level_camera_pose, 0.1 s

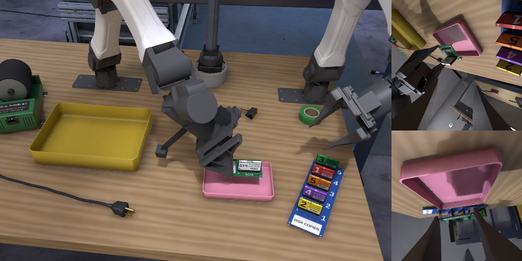R 69 584 543, 74 67 -7, 6 3 100, 49. L 249 504 547, -79 60 -12, 46 46 -76, 50. Camera 644, 0 67 74, 100 0 0
R517646386574567493506503600049 L562626387421560488546546424050

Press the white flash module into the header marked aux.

R517646386574567494507501600039
